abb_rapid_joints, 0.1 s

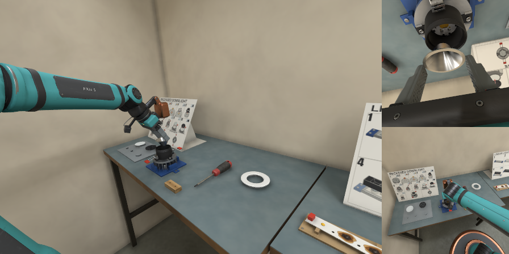R joints -37 -22 124 -21 53 41, 469 232 149, 52 4 -85, -10 100 -1, 61. Camera 176 -485 399, 51 81 -28, 83 -55 -11
MoveAbsJ [-37.3,-22.0,123.8,-20.7,52.6,40.5], vmax, fine, tool0;
g_MoveTo 61.3;

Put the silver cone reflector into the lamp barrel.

MoveAbsJ [-38.0,-21.5,124.1,-20.9,51.9,41.6], vmax, fine, tool0;
g_MoveTo 59.8;
